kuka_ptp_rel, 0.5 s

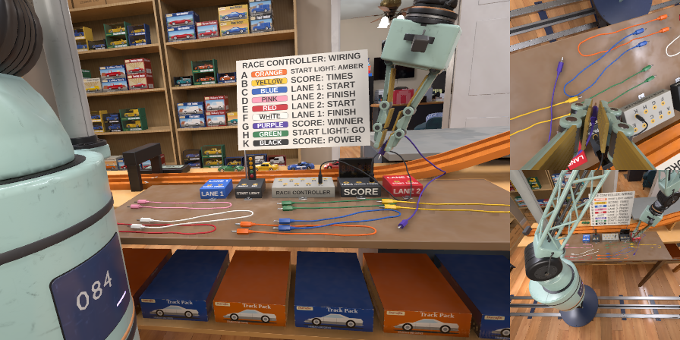R joints -29 40 107 20 43 -50, 594 410 180, -25 14 -96, -86 43 28, 11. Torso joints 200. Base. Camera 414 -307 303, -17 95 -25, 98 16 -7

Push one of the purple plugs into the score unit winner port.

PTP_REL {A1 -3.77, A2 -3.05, A3 8.74, A4 25.92, A5 -15.74, A6 -38.34}
GRIP(0.4)
